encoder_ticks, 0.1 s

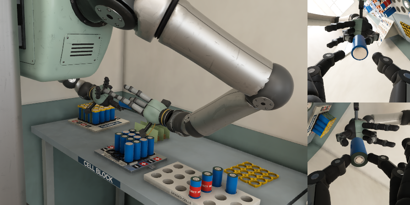R joints 53 45 -105 105 16 29 5, 414 56 215, 6 100 2, -70 3 71, 25, tips 0 -22 144, 23 77 145, 0 21 146, -23 78 145. L joints 55 63 -101 94 5 64 4, 420 146 213, -10 -100 2, 69 -8 -72, 47, tips 0 33 145, 23 -102 130, 0 -31 146, -23 -99 132. Torso joints 892. Base. Camera -371 -715 511, 73 64 -25, 67 -74 5
2650,2565,849,3239,2233,2380,2110,25,0,-22,144,23,77,145,0,21,146,-23,78,145,2669,2766,896,3117,2101,2780,2096,47,0,33,145,23,-102,130,0,-31,146,-23,-99,132,892,0,0,2048

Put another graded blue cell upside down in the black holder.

2650,2566,849,3240,2234,2380,2110,11,0,4,133,23,78,145,0,-17,125,-23,78,145,2669,2766,896,3117,2101,2780,2096,47,0,33,145,23,-102,130,0,-31,146,-23,-102,129,892,0,0,2048
